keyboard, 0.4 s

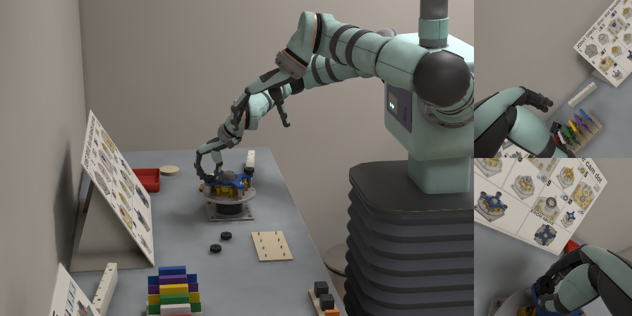R -71 743 1926, -1 100 0, -91 -1 42, 22, tips 9 22 104, 17 57 106, 4 55 105. L 48 455 1464, 0 100 0, 99 0 11, 81, tips 13 10 103, 18 -89 104, 3 -90 105. Base. Camera 859, 0 34 94, 100 0 0

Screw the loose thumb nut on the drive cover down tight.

R> z3 thumb -5 -4 0 index 0 4 1 middle 0 2 -1
